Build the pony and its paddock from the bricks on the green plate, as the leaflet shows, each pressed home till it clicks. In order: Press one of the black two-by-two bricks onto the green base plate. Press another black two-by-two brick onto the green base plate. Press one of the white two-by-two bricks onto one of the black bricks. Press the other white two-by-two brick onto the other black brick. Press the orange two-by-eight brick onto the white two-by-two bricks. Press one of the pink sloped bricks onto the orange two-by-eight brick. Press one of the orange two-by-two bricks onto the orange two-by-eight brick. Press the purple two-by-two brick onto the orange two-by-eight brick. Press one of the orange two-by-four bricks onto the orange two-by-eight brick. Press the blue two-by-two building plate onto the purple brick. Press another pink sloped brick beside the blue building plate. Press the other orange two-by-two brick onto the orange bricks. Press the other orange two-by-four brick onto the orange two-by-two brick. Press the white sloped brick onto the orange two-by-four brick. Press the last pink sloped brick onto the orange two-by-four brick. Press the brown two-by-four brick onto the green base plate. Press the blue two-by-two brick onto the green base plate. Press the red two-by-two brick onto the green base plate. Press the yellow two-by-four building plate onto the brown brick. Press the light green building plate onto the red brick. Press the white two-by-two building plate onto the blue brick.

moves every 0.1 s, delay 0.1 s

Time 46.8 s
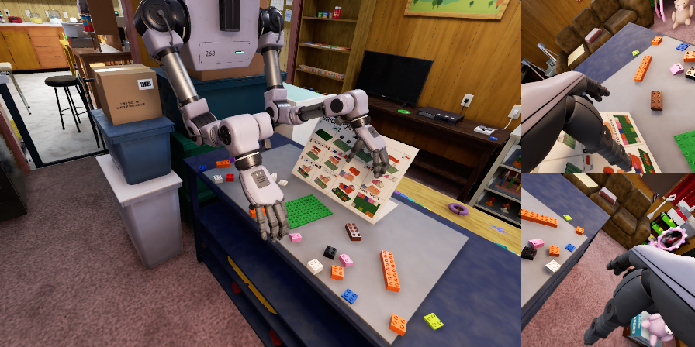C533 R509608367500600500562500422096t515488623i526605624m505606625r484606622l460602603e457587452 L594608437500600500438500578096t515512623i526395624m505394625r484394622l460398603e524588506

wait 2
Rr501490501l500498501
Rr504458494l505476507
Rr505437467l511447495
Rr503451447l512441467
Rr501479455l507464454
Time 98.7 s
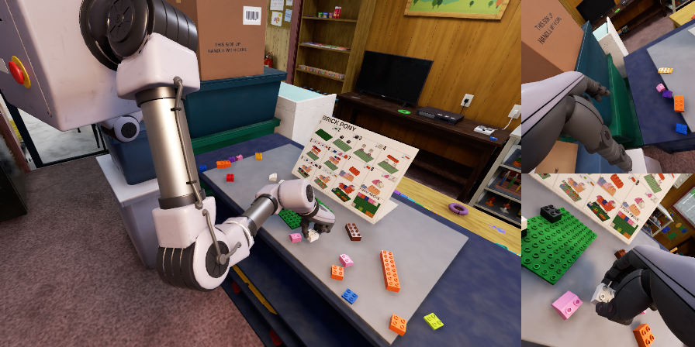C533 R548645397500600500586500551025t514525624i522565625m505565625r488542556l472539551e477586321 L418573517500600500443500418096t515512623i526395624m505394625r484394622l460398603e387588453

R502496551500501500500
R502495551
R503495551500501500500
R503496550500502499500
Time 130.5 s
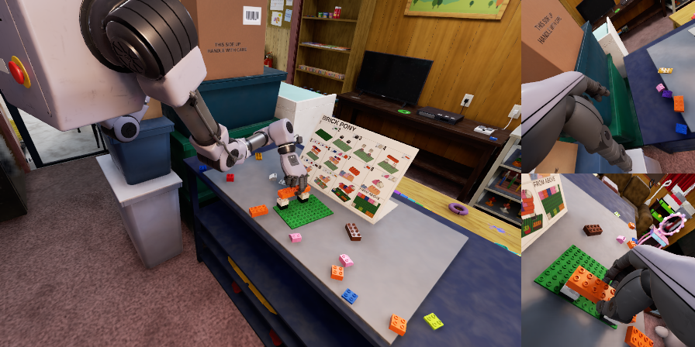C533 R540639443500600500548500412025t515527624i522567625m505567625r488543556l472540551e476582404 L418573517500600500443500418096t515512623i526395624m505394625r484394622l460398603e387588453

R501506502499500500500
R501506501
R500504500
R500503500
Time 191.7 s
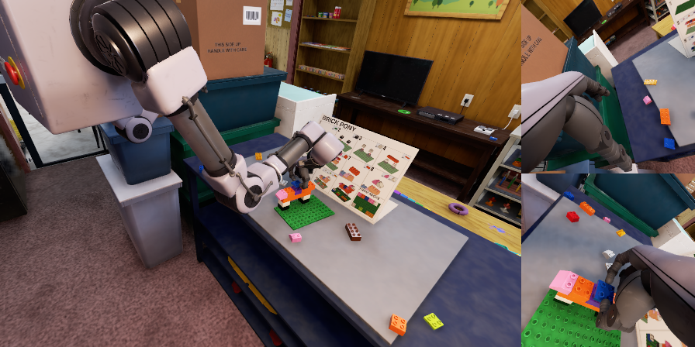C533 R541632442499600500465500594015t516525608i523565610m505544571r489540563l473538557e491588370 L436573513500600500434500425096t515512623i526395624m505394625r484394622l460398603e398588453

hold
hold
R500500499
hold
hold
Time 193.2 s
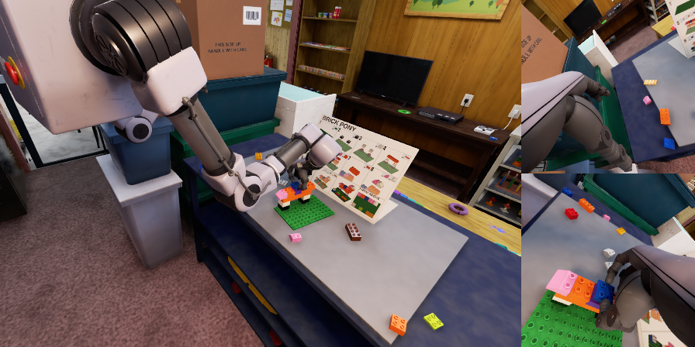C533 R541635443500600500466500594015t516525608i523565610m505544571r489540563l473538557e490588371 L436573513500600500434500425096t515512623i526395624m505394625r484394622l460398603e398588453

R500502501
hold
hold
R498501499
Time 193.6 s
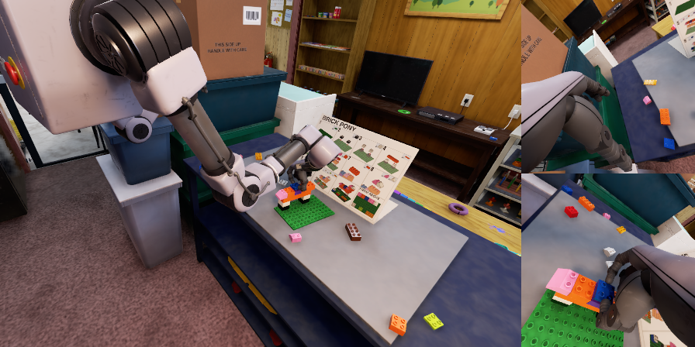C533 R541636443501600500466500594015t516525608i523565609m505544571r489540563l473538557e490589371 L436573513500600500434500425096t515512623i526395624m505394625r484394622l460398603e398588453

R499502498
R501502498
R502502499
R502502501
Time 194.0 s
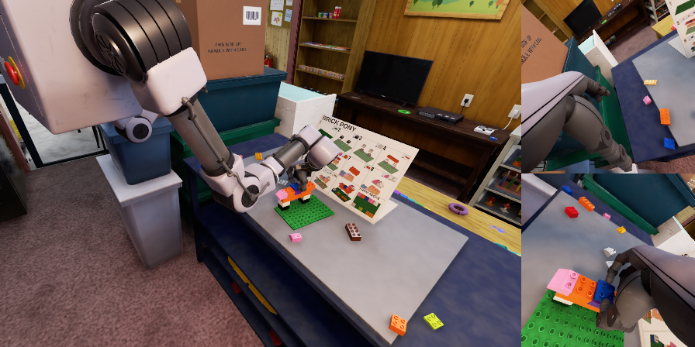C533 R541636443501600500466500594015t515525608i523565609m505544571r489540563l473538557e490589370 L436573513500600500434500425096t515512623i526395624m505394625r484394622l460398603e398588453

R500502501
R498501501
R498502500
R499502499
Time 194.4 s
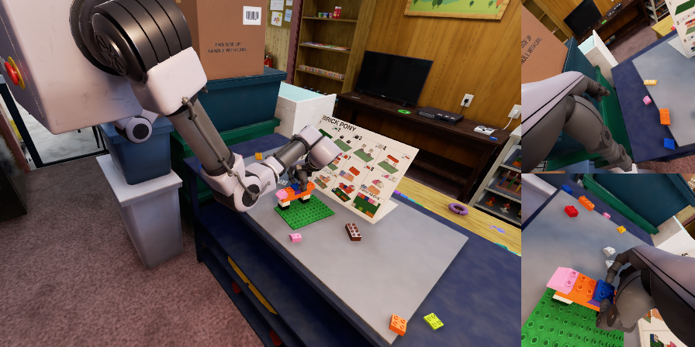C533 R541636443501600500466500594015t515525608i523565609m505544571r489540563l473538557e490589371 L436573513500600500434500425096t515512623i526395624m505394625r484394622l460398603e398588453

hold
R499502499
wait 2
R499503499t501506498i499493497m500500499l500500499
Rt502513496i499486494m500500498r500501498l500501498
R499505499t503521492i498480489m500500497r500500497l500500498
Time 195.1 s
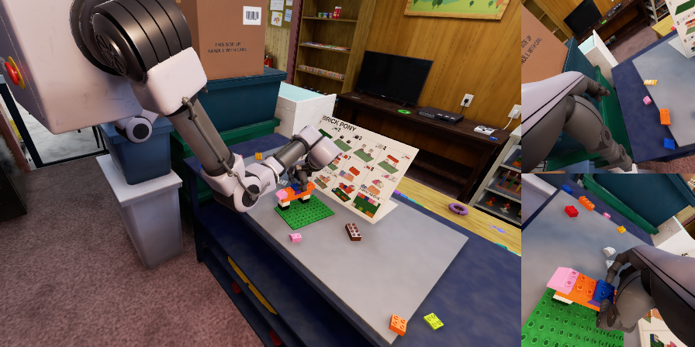C533 R541636443501600500466500594015t515525608i523565609m505544571r489540563l473538557e490589371 L436573513500600500434500425096t515512623i526395624m505394625r484394622l460398603e398588453

R499507499t503522491i498479488m500500497r500500497l500500498
R499508499m500500497r500501497l500501498
R498507498m500500497r500501497l500501498
Rm500500497l500501498
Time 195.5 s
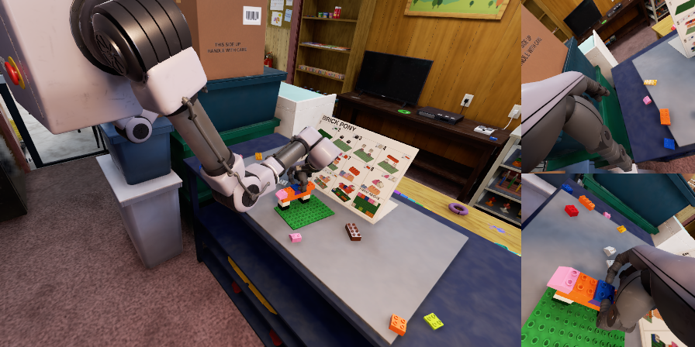C533 R541637443501600500466500594015t515525608i523565609m505544567r488541559l473538554e490589371 L436573513500600500434500425096t515512623i526395624m505394625r484394622l460398603e398588453

Ri498479489m500500497r500501498l500501498
R498507498500500501500
hold
hold
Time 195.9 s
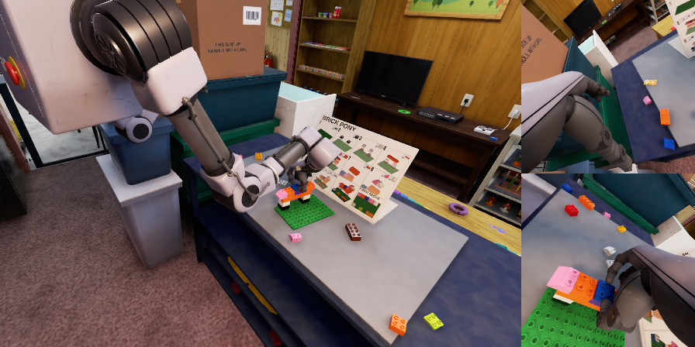C533 R541637443501600500466500594015t515525608i523565609m505544563r488542556l472540551e490589370 L436573513500600500434500425096t515512623i526395624m505394625r484394622l460398603e398588453

R499504499500500500500t503517494i499484492m500501500
R499501500t501506498i500494498m500501500
R500501500t500499500i500500501m500499500
R500500500i500501500m500499500
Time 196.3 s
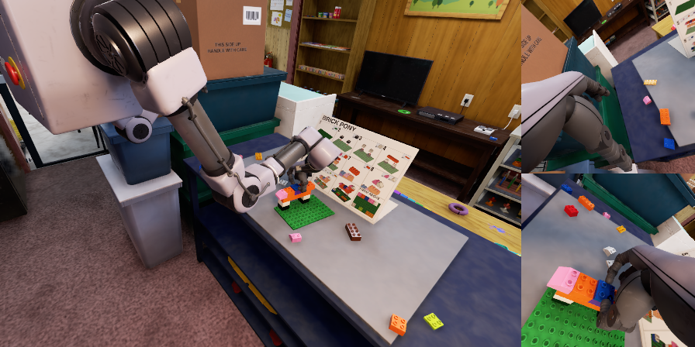C533 R541637443501600500467500594015t515524608i523565609m505545563r488542556l472540551e490589370 L436573513500600500434500425096t515512623i526395624m505394625r484394622l460398603e398589453

Rt500498500
R500499500i500502500
R500495500t500496500i500506500m500500504r500499504l500499503
R500489500t500493500i501509500m500500506r500499505l500499504
R500483500t501495500m500500508r500499505l500499505
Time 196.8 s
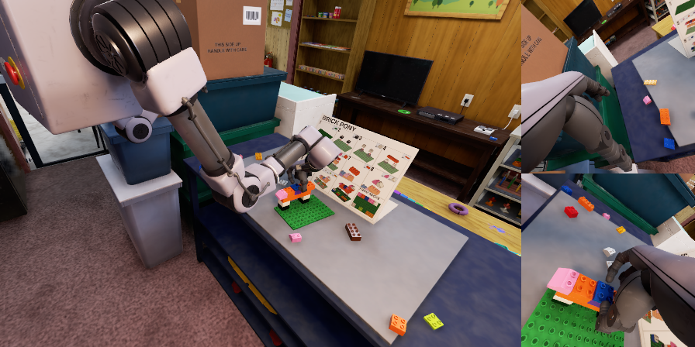C533 R541636443501600501467500594021t515521608i523570609m505544565r488542558l472539553e490589370 L436573513500600500434500425096t515512623i526395624m505394625r484394622l460398603e398588453

R500480500m500500506r500499505l500499504
R501485501m500500505r500499505l500499504
hold
R500500500
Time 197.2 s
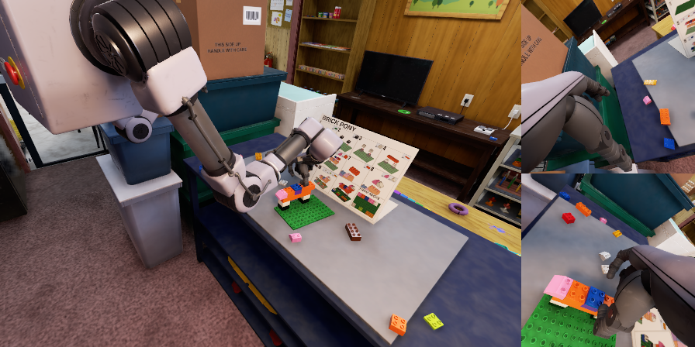C533 R541629443501600501467500594027t516517608i523575609m505543573r489540565l473538559e491589370 L436573513500600500434500425096t515512623i526395624m505394625r484394622l460398603e398588453

hold
hold
Rt500499503i500504505m500500504
Rt499492511i501513513m500504522
Rt499481515i502523515m500526543
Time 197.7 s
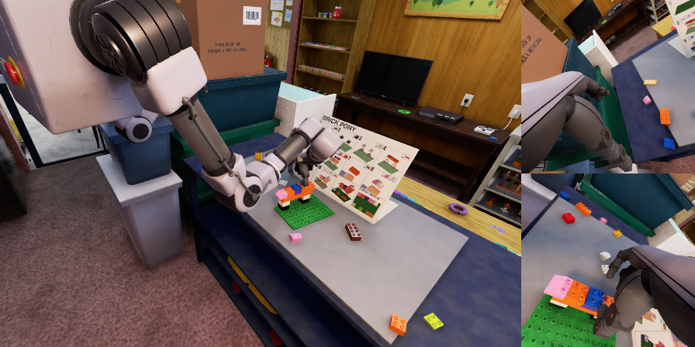C533 R541629443501600501466500594030t516516610i524578613m505543577r489540566l473538559e491588370 L436573513500600500434500425096t515512623i526395624m505394625r484394622l460398603e398588453

Rt500474511i502521509m500552544
Ri501515501m500555526
Rm500533506
Rt500497499m500516499
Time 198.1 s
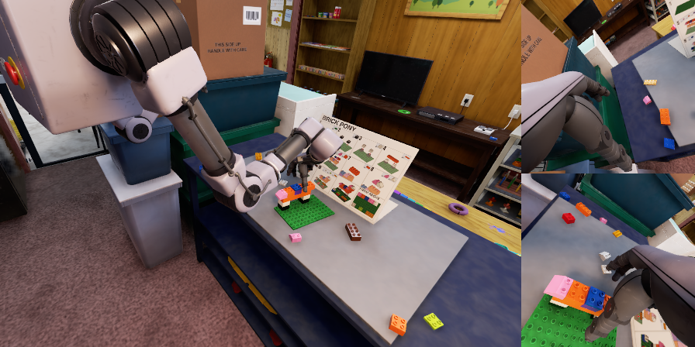C533 R541629443501600501466500594095t515490624i526605625m505597626r489540566l473538559e491588370 L436573513500600500434500425096t515512623i526395624m505394625r484394622l460398603e398588453

hold
hold
hold
hold
R500493499500501500500t500504501i500499500m500499500
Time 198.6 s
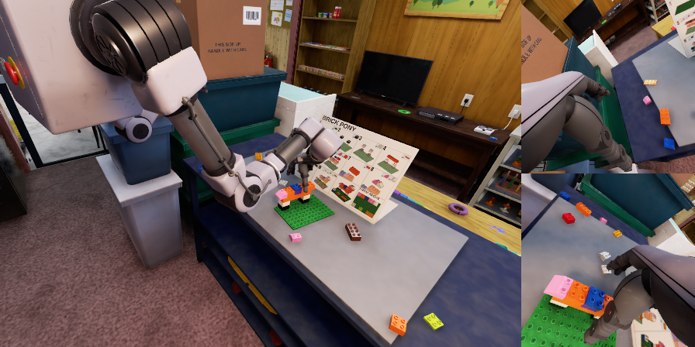C533 R541629443501600501466500594096t515488623i526605625m505606625r489540566l473538559e491588370 L436573513500600500434500425096t515512623i526395624m505394625r484394622l460398603e398588453

R500486498500503500500t500509501i500496501m500495500
R499483494500507500500t500512501i499493500m500492500
R498485490500511500500t500512500i499493499m500490500
R498491485500515500500t500511500i499493499m500490500
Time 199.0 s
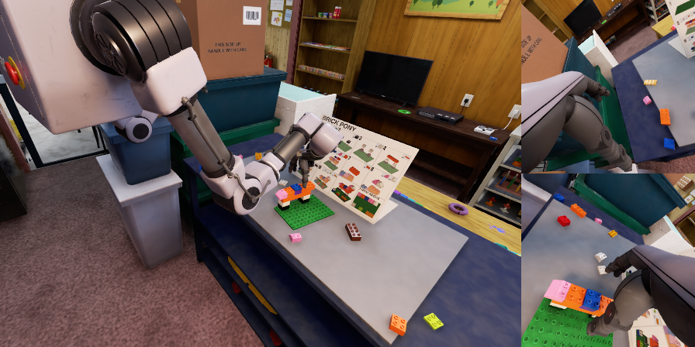C533 R541623442501600501473500596084t515499624i525597626m505600625r489540566l473538559e490589369 L436573513500600500434500425096t515512623i526395624m505394625r484394622l460398603e398588453

R498497483500518501500t500506500i499493499m500489500
R498503482500519501500t500506500m500489500
R498506482500520500500i500495500m500495500
R497509482499520500500t500501500i500499500m500499500
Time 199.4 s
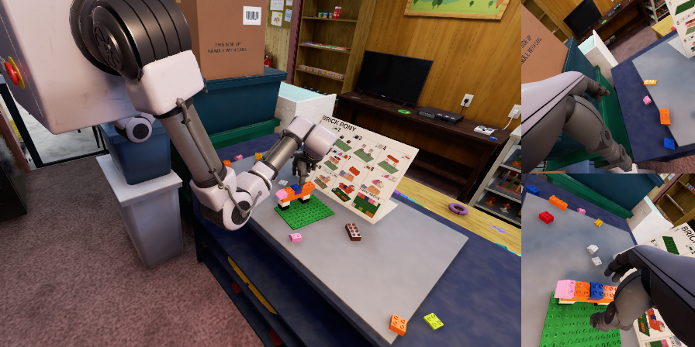C533 R540623434500600500499500600064t515508624i524588625m505586625r489540566l473538559e485592360 L436573513500600500434500425096t515512623i526395624m505394625r484394622l460398603e398588453

R497510483499519500500t500507500i500496500m500498500r500500499
R498511482500520500500t500501500i500498500m500499500r500500501
R498511482500520500500t500502500i500498500m500499500r500500501
R498513482500519500500t500498500i500498500m500499500
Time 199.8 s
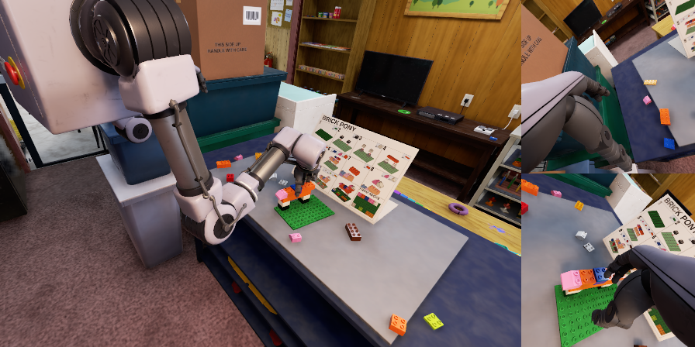C533 R540627427500600500528500596058t515512624i524585625m505585625r489540566l473538559e477595352 L436573513500600500434500425096t515512623i526395624m505394625r484394622l460398603e398588453

R498513483500519499500
R498513482500520499500
R497513482500519500500
R498512482500519500500
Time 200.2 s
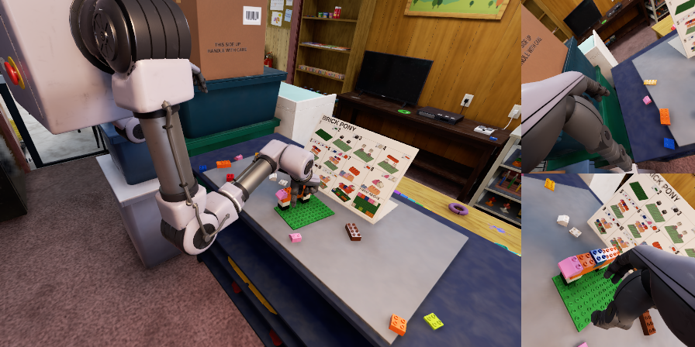C533 R539632419500600500554500584058t515511624i524583625m505584625r489540567l473538559e468596346 L436573513500600500434500425096t515512623i526395624m505394625r484394622l460398603e398588453

R498512482500520500500
R497513482499520500500
R497513482499519500500
R498513482500519500500
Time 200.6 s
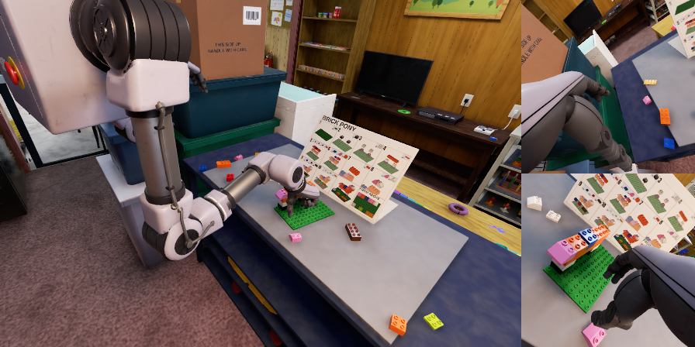C533 R538637411500600500576500565058t515511624i524583625m505584625r489540567l473538559e460597343 L436573513500600500434500425096t515512623i526395624m505394625r484394622l460398603e398588453

R498513482500519500500
R498513482500520500500
R497512483500519500500
R497511485499517500500
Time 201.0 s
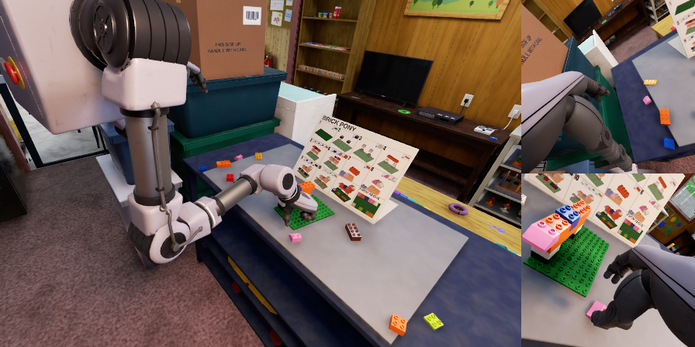C533 R537643404499600501591500541058t515511624i524583625m505584625r489540567l473538559e454596341 L436573513500600500434500425096t515512623i526395624m505394625r484394622l460398603e398588453

R498509488499513500500
R500506492500509499500
R500504495500506499500
hold
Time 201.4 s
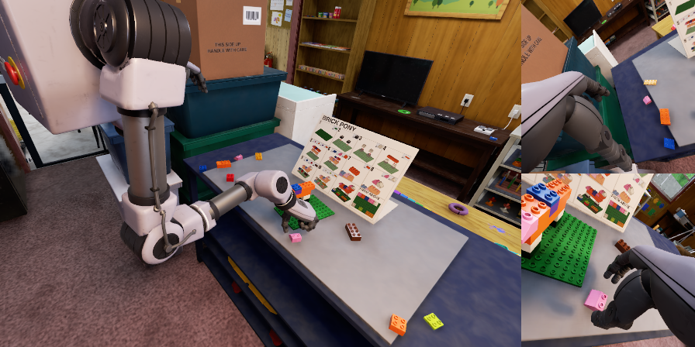C533 R537646399500600501597500524058t515511624i524583625m505584625r489540567l473538559e451596340 L436573513500600500434500425096t515512623i526395624m505394625r484394622l460398603e398588453

R500501499
hold
R500500500
hold
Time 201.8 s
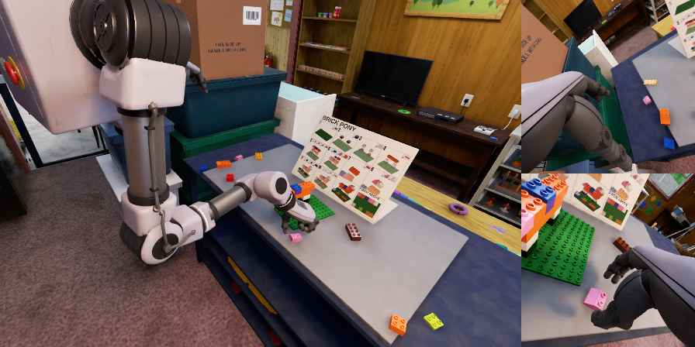C533 R537647399500600500597500523058t515511624i524583625m505584625r489540567l473538559e451596340 L436573513500600500434500425096t515512623i526395624m505394625r484394622l460398603e398588453

hold
hold
R500500501
hold
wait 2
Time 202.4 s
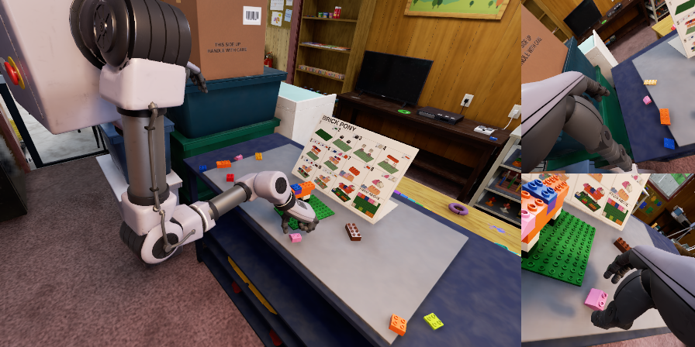C533 R537647399500600500597500523058t515511624i524583625m505584625r489540567l473538559e451596341 L436573513500600500434500425096t515512623i526395624m505394625r484394622l460398603e398588453

R500504499t500504500i500496500m500497500
R500510499t500505500i499495500m500495500
R500514499i500495500m500495500
R500515499t500504500i500495500m500495500
R500512499t500504500i500495500m500495500
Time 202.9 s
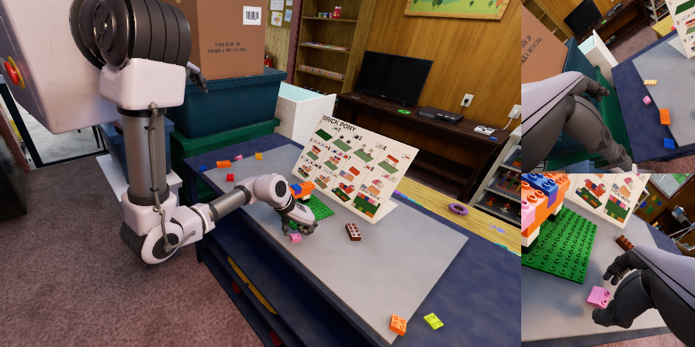C533 R537650399500600500597500523049t515515624i523579625m505579625r489540567l473538559e451596340 L436573513500600500434500425096t515512623i526395624m505394625r484394622l460398603e398588453

R500508500i500496500m500495500
R500504500t500504500i500496500m500495500
Rt499504500i500496500m500495500
Ri500496500m500495500
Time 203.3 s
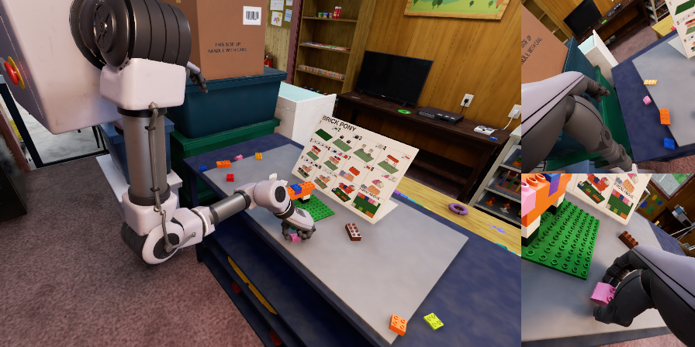C533 R537654399500600500597500523039t516519624i523573625m505573625r489540567l473538559e451596340 L436573513500600500434500425096t515512623i526395624m505394625r484394622l460398603e398588453

Rt500504500i500496500m500495500
Rt500504500i500496500m500495500
Rt500504500i500496500m500495500
Rt500499500i500496500m500501500
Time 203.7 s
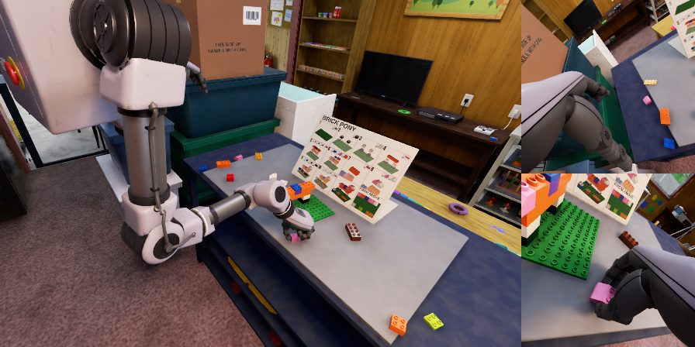C533 R537654399500600500597500523030t515523624i522568625m505567625r489540567l473538559e451596340 L436573513500600500434500425096t515512623i526395624m505394625r484394622l460398603e398588453

Rt501508498i500497499m500497498r500500499
Rt502522494i499492498m500490496r500500497l500500498
Rt504535487i499486495m500484493
Rt504535486i499483494m500483493r500500497l500500497
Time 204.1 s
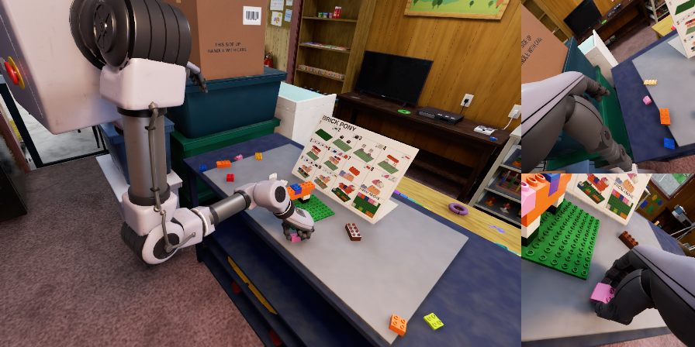C533 R537654399500600500597500523027t515525624i522567625m505566625r489540565l473538559e451596340 L436573513500600500434500425096t515512623i526395624m505394625r484394622l460398603e398588453

Ri499482494m500482493r500500497
R500499500r500500497l500500498
R500495502500498501500r500500497l500500498
R501490503500496501500m500482492r500500497l500500498
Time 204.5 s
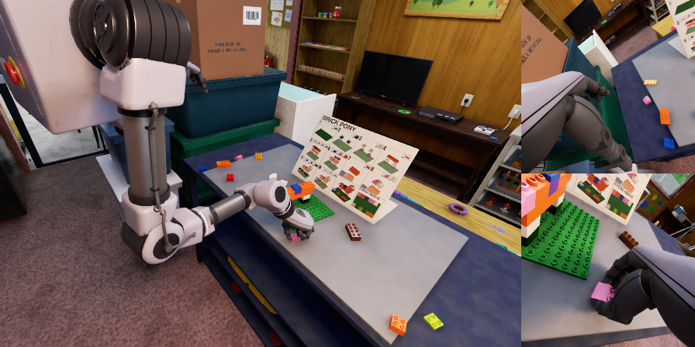C533 R537654399500600500597500523025t515526624i522567625m505566625r489540561l473538556e451596340 L436573513500600500434500425096t515512623i526395624m505394625r484394622l460398603e398588453

R503487507500493500500
R503488510500489500500r500501497l500501498
R504488514500485500500
R505487516500482500500
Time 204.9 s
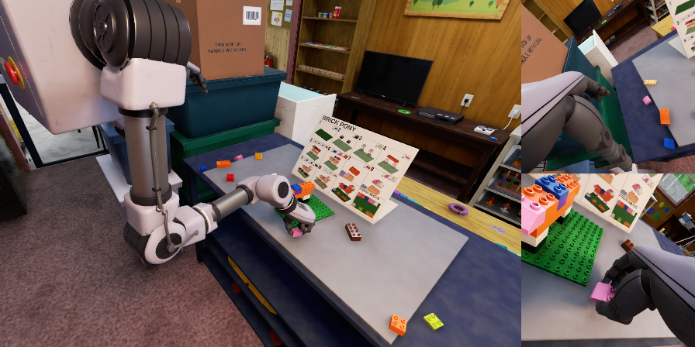C533 R537649401499600500595501533025t515526624i522567625m505566625r488541558l473538553e453596341 L436573513500600500434500425096t515512623i526395624m505394625r484394622l460398603e398588453

R505488517500481500500r500501499l500501498
R504487517500481500500
R504487517500481500500
R505488516500481500500
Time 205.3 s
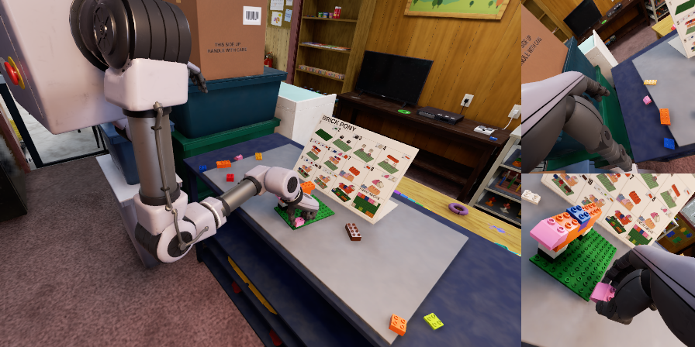C533 R539644408500600500582500557025t515526624i522567625m505566625r488542556l472540551e458596342 L436573513500600500434500425096t515512623i526395624m505394625r484394622l460398603e398588453

R505488517500482500500
R505488517500482500500
R505488517501481500500
R505488516501481500500
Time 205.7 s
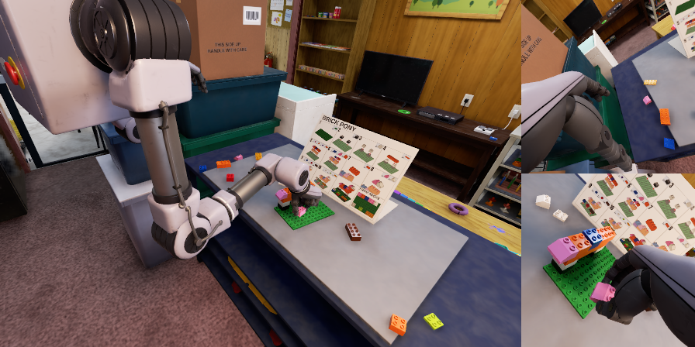C533 R541639416500600499564501577025t515526624i522567625m505566625r488542556l472540551e465596344 L436573513500600500434500425096t515512623i526395624m505394625r484394622l460398603e398588453

R505487516500481500500
R504487517500482501500
R505488517500482501500
R505488517500481500500
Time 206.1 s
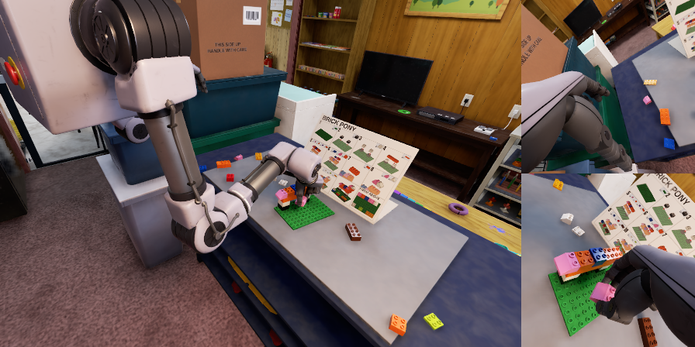C533 R543634423500600500541500591025t515526624i522567625m505566625r488542556l472540551e474596348 L436573513500600500434500425096t515512623i526395624m505394625r484394622l460398603e398588453

R505488517500481500500
R505488517500481500500
R505488517500481500500
R504488517500482501500
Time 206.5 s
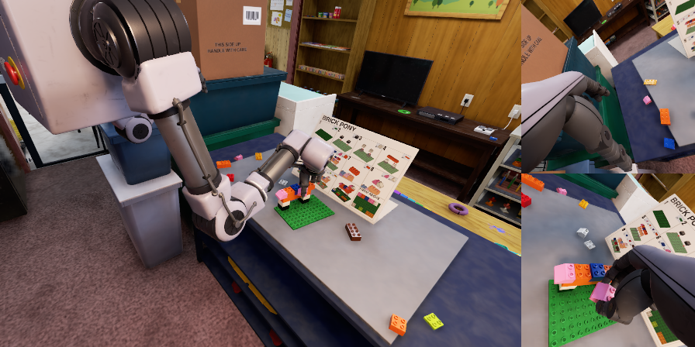C533 R545629430501600499514501599025t515526624i522567625m505566625r488542556l472540551e483593354 L436573513500600500434500425096t515512623i526395624m505394625r484394622l460398603e398588453

R504489516500482501500
R505491516500481500500
R505493517500481500500
R505494518500482500500
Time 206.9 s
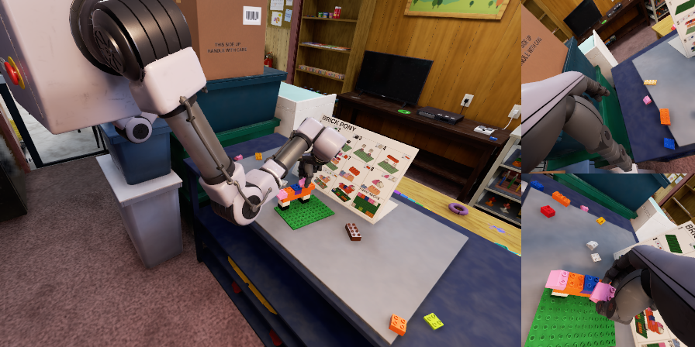C533 R546624437501600499486501599025t515526624i522567625m505566625r488542556l472540551e492590363 L436573513500600500434500425096t515512623i526395624m505394625r484394622l460398603e398588453

R505497517500482500500
R504502516500482500500t503534487r500501500l500501500
R503509514500484500500
R503514511500488500500
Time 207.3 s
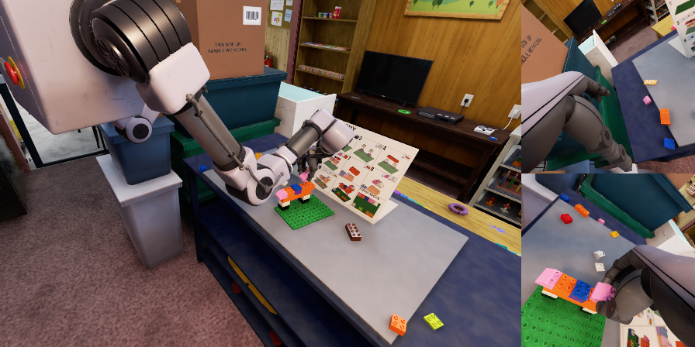C533 R548623444501600499460501592025t515526624i522567625m505566625r488542556l472540551e498584374 L436573513500600500434500425096t515512623i526395624m505394625r484394622l460398603e398588453

R501515505500494500500
R501513502500498500500
R500509500
hold
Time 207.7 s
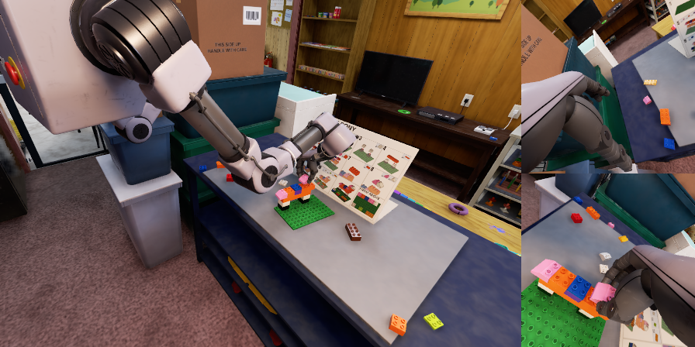C533 R549629447500600499449501586025t514526624i522567625m505566625r488543556l472541551e501581379 L436573513500600500434500425096t515512623i526395624m505394625r484394622l460398603e398588453

hold
hold
R499503499501501500500
R498506498501502500500
R498507498
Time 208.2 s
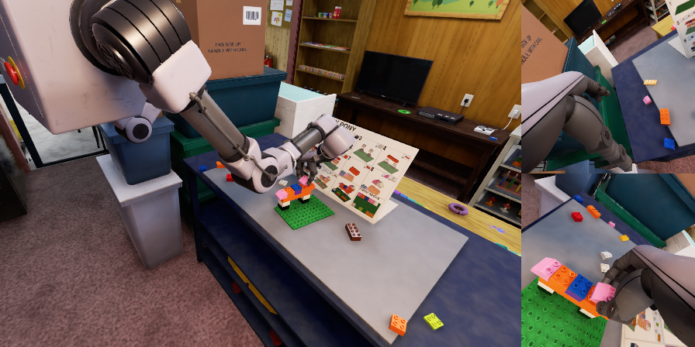C533 R549630447500600500450500587025t514526624i522567625m505566625r488543556l472541551e500581379 L436573513500600500434500425096t515512623i526395624m505394625r484394622l460398603e398588453

R499504499
R499502499
hold
R501501499
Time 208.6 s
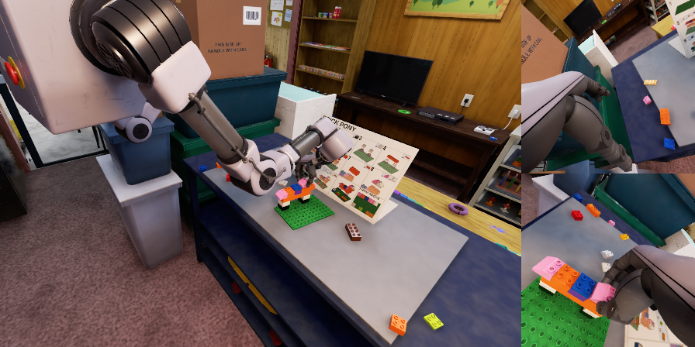C533 R548632447500600500451500587025t514526624i522567625m505566625r488543556l472541551e499582378 L436573513500600500434500425096t515512623i526395624m505394625r484394622l460398603e398588453

R502501500
R501501501
R498501502
R498501501
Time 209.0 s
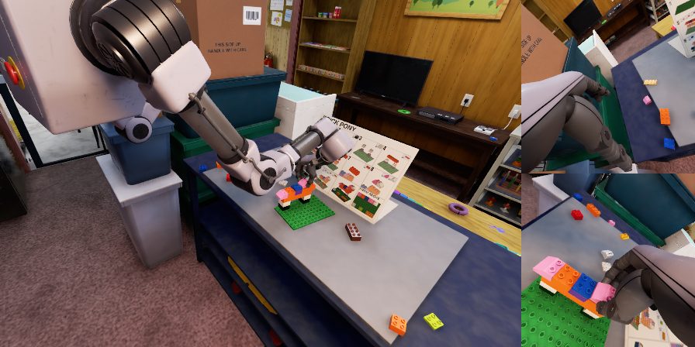C533 R548632446500600500451500587025t514526624i522566625m505566625r488543556l472541551e500582378 L436573513500600500434500425096t515512623i526395624m505394625r484394622l460398603e398588453

R498501499
R500501498
R501501498
R501503499
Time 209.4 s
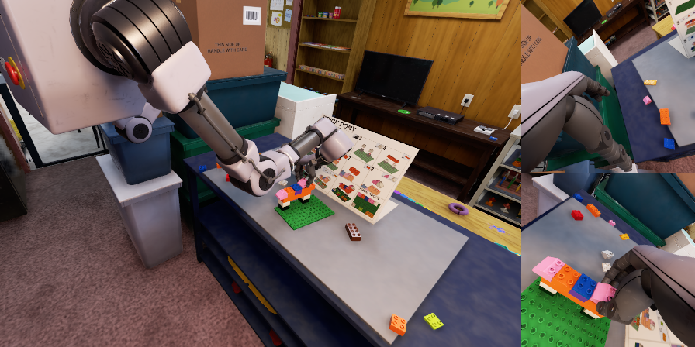C533 R548632447500600500451500587025t514526624i522566625m505566625r488543556l472541551e499582378 L436573513500600500434500425096t515512623i526395624m505394625r484394622l460398603e398588453

R500505499
R499507499t506534487
R498509498
hold
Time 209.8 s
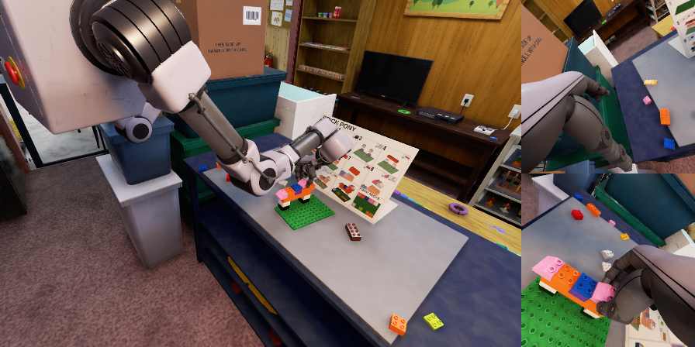C533 R548633447501600501451500587025t514526624i522566625m505566625r488543556l472541551e499582378 L436573513500600500434500425096t515512623i526395624m505394625r484394622l460398603e398588453

hold
hold
R500503499500500500500t502518495i499491498m500491497
R500501500t500501500i500499500m500499500
R500500500t500499500i500501500m500501500
